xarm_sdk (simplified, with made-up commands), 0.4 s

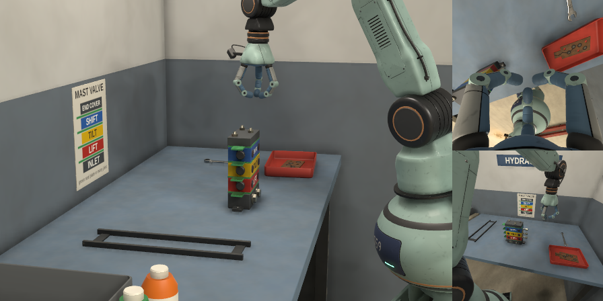R 258 -400 237, 2 -1 -100, -98 -20 -2, 19, tips 0 -17 132, 15 8 133, -15 9 132. Base. Camera 662 1422 505, -17 -96 -22, -98 17 0
arm.set_servo_cartesian([258.0, -400.5, 236.7, -178.9, -0.7, -78.7])
arm.set_gripper_position(112)
arm.move_thumb(0.0, -17.3, 132.4)
arm.move_index(15.1, 8.3, 132.7)
arm.move_middle(-15.1, 9.1, 132.5)
base.move(0.0, 0.0, 0.0)

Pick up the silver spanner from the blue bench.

arm.set_servo_cartesian([257.6, -401.4, 236.3, -178.9, -0.6, -78.7])
arm.set_gripper_position(111)
arm.move_thumb(0.0, -17.5, 132.3)
arm.move_index(15.1, 8.4, 132.6)
arm.move_middle(-15.2, 9.1, 132.4)
base.move(-29.9, -68.2, -0.1)
